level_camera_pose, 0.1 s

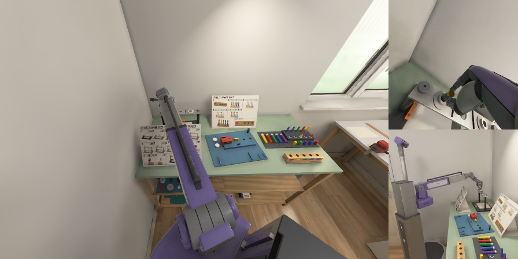R -203 590 874, 4 99 10, 1 -10 99, 0, tips 16 36 121, 16 62 122, 7 33 70, -8 29 64, -17 31 56. Base. Head -49 44. Camera 1667, 0 69 72, 100 0 0
R449647468504599510501490599000t500500500i500500500m500500500r500500500l500500500 B500500500 E500500

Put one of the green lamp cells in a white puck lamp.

R450648469505599514501486599000t502513496i501488497m500500501r500500498l500500501
